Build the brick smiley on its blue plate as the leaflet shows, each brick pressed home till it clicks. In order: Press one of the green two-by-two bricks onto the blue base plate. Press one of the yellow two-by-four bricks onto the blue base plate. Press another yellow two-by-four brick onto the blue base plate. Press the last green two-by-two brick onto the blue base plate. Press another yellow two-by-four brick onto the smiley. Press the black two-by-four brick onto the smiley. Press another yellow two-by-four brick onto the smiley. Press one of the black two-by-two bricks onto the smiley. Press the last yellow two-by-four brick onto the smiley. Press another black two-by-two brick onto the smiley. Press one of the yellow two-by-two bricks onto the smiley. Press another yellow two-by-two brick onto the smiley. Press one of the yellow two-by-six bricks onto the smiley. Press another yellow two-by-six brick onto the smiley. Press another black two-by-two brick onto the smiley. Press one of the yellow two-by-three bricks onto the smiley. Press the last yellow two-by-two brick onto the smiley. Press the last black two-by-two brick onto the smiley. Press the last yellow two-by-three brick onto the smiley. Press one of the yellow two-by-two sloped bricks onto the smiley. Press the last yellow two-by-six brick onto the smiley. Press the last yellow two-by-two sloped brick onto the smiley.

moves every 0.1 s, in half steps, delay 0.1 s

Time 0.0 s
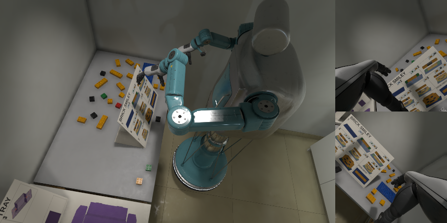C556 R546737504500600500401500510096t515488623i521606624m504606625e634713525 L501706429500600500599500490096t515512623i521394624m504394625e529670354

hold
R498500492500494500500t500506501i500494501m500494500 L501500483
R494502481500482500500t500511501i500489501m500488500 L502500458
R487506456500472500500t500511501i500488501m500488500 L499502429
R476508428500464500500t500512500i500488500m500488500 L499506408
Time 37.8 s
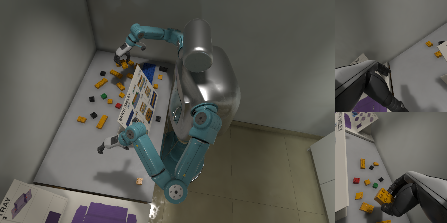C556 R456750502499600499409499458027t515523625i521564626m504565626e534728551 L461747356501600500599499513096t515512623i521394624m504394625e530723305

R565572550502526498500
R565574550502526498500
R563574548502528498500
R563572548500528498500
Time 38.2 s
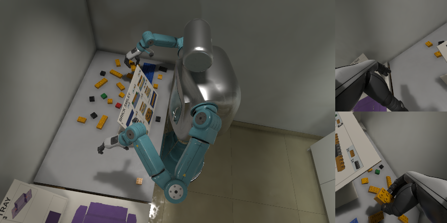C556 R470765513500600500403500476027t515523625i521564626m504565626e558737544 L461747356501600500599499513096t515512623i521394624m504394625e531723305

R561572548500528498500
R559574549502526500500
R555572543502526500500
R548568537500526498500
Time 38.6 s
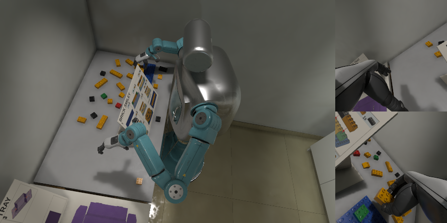C556 R483780523500600500400500496027t515523625i521564626m504565626e578740532 L461747356501600500599499513096t515512623i521394624m504394625e531723305

R536558526500522498500
R523546517500518500500
R510526507
hold
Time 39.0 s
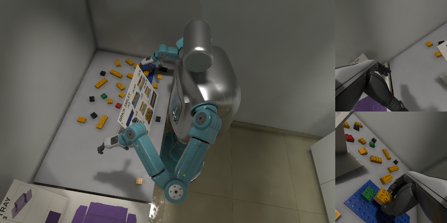C556 R491792529501600499401501512027t515523625i521564626m504565626e586742523 L461747356501600500599499513096t515512623i521394624m504394625e530723305

R500502500502500500500
hold
hold
hold
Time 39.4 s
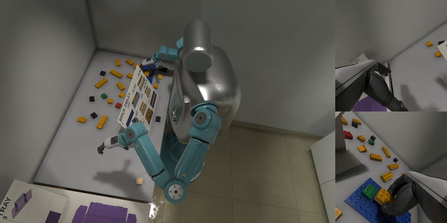C556 R491794530501600500401501514027t515523625i521564626m504565626e587742521 L461747356501600500599499513096t515512623i521394624m504394625e530723305

hold
R498498500
hold
R498498500
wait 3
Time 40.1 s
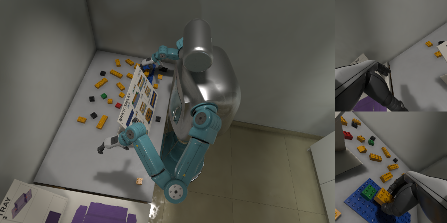C556 R491793530501600500401501514027t515523625i521564626m504565626e586742522 L461747356501600500599499513096t515512623i521394624m504394625e530723305

R502516498
R502530498500502502500
R500528498
R500520498
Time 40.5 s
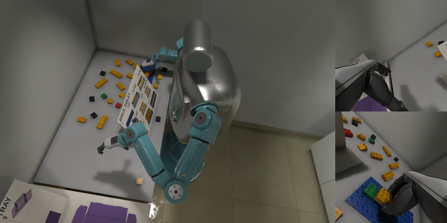C556 R491797529500600500401500515027t515523625i521564626m504565626e586743520 L461747356501600500599499513096t515512623i521394624m504394625e530723305

R500512498
R500506498
R500502498t502517496m501493497
hold
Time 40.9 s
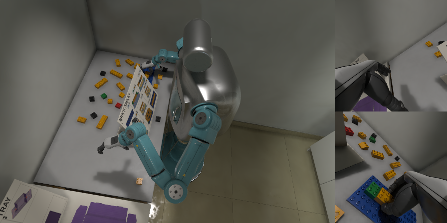C556 R491799529500600500401500515027t515523625i521564626m504565626e586744519 L461747356501600500599499513096t515512623i521394624m504394625e530723305

hold
R500504500
R500508500
R500510500
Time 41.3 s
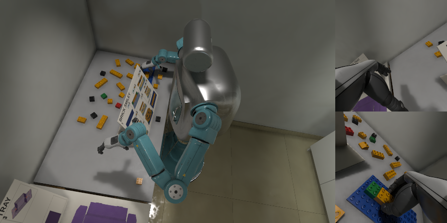C556 R491800529500600500401500515027t516523625i521564626m505564625e586744519 L461747356501600500599499513096t515512623i521394624m504394625e530723305

R500508500
R502508500
R502506500500500498500
hold
hold
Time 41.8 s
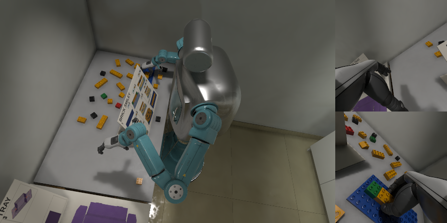C556 R491801529500600500401500515027t515522625i521563625m505564625e586744519 L461747356501600500599499513096t515512623i521394624m504394625e530723305

R504518500t502522494i499487496
R506528500t503533489i499481493m500490496
R508526500t504536487i499479492m500489496
R506522500t503536487
